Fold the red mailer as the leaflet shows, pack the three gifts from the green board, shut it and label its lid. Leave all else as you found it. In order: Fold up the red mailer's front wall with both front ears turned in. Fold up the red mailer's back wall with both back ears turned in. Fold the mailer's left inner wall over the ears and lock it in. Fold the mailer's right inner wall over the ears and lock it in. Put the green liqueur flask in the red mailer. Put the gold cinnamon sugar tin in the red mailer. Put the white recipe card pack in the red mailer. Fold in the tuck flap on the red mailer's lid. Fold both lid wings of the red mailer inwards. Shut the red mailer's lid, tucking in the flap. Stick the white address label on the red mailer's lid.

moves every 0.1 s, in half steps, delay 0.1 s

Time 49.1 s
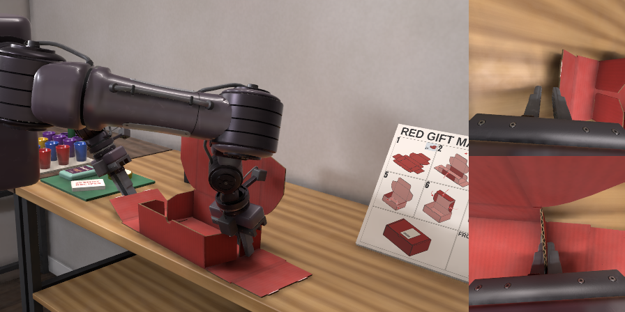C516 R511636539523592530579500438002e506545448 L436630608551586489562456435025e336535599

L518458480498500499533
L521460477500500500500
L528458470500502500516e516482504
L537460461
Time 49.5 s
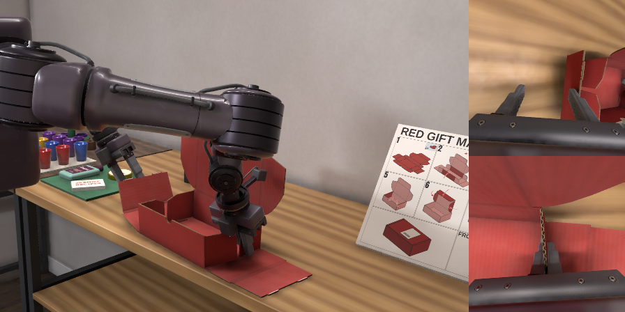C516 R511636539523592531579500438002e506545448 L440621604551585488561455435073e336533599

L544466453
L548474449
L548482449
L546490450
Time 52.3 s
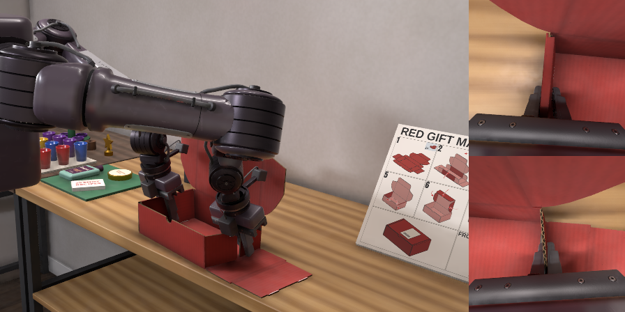C516 R511636539523592531579501439002e506545448 L465634579522596519568499426016e393531595

L499498502502500501493
L501498498500500500495
L501498498500500500495
hold
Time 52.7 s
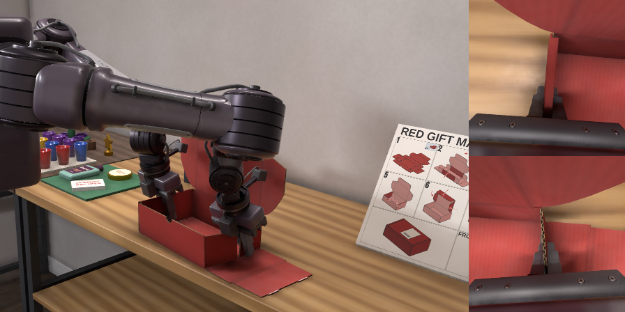C516 R511636539523592531579501439002e506545448 L464634580521596520568500427009e392530595

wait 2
L501506498500500500508
L501514498
L501518498
L501524498500500500500
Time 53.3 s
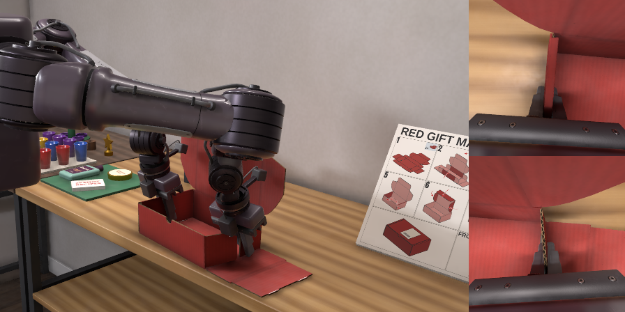C516 R511636539523592531579500439002e506545448 L464634580521596520568500427009e393531595

L501524498500500500508
hold
hold
hold
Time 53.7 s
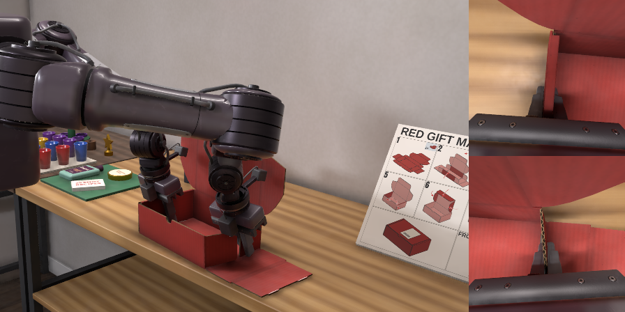C516 R511636539523592531579501438002e506545448 L465636580521596520568500426010e393532595

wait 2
R498518499505500496511 L501510498498500499490
hold
L501510498500500500500
hold
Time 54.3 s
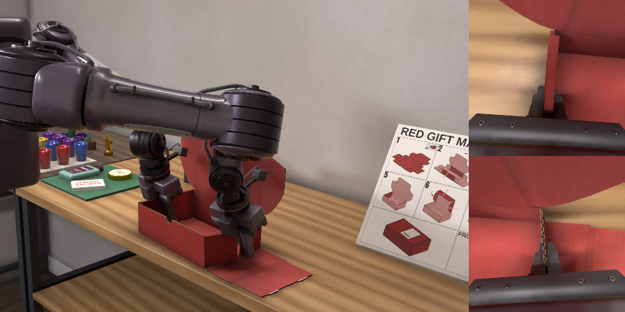C516 R511636539523592531579501439002e506545448 L465636580522596520568500426009e393532595

hold
hold
R494508499506506494512
R485494503511512488500
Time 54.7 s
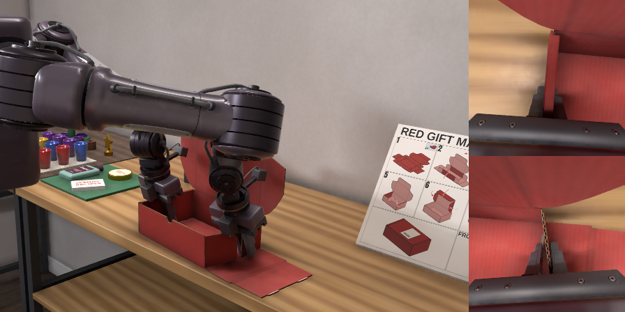C516 R511636539523592531579501439013e506545448 L465636580521596520568500426009e393532595

R476478507516516484512 L499510497
R473468508516518484500
R474464515516516484507
R470470525515512485500
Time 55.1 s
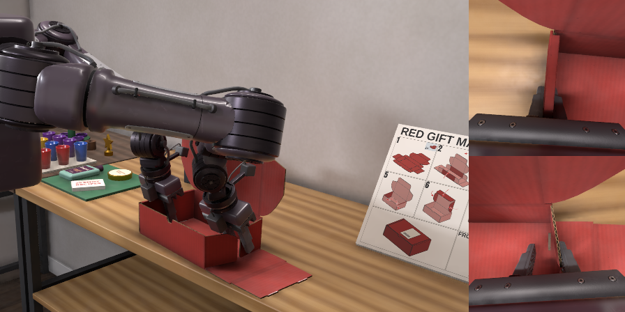C516 R507632540534587535572500431037e506546448 L465636580521596520567500426009e393532595

R474480538512508486500
R482490558511504488500
R494498565510502490500
R511500556507500492500
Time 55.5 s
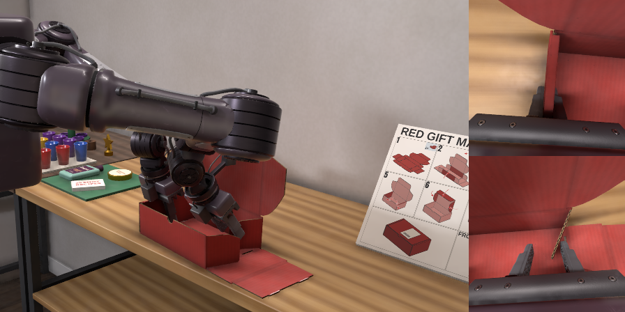C516 R502628549544580541568500426044e505548456 L465636580521596520568500427009e393532595

R515500535
R508498511
R499494477494500506509
R498488437487500516500
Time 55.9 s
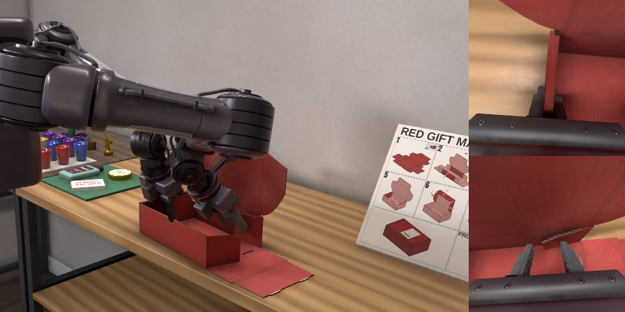C516 R504628557547577543568500426044e503549461 L465636580521596520568500427009e393532595

R515486415483500518528
R544490408484500516500e516474424
R541494413481500522521e511470438
R506498419470500534500
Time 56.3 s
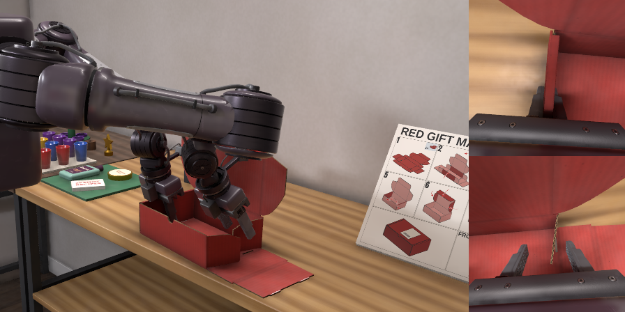C516 R508625541538586535568500426070e506545449 L465636580521596520568500427009e393532595

R465500435461500542492
R435502456456500547500e498470558
R425502491464500537474e492460589
R432502529478500520500e484464596
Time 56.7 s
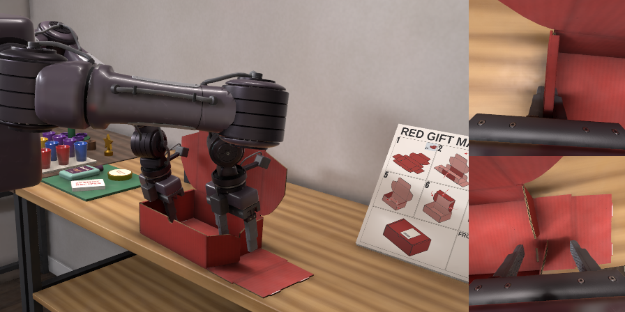C516 R503626527510599510568501426076e507539450 L465636580521596520568500427009e393532595

R436504547491500509467e481470585
R439502544e479470568
R439500524e483468548
R437498502e486480529
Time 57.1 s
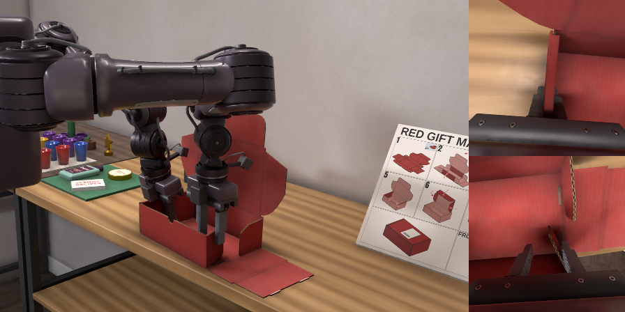C516 R489627535500600500568500426044e503532467 L465636580521596520568500427009e393532595

R450498491 Le505506498
R473500490499500502500
R504488497502500501500
R533470502505500496500
